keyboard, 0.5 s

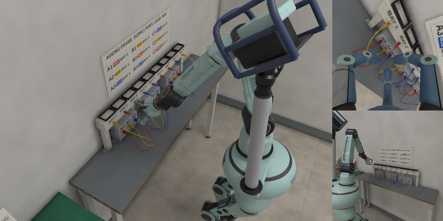R -120 923 948, -59 73 35, 16 -32 93, 29, tips 0 -23 133, 20 11 133, -19 11 132. Base. Camera 1178, 0 69 72, 100 0 0

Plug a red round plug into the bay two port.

> d51 r3 s73 i3 q2 j3 z15 thumb 0 -5 0 index 4 2 0 middle -4 2 0
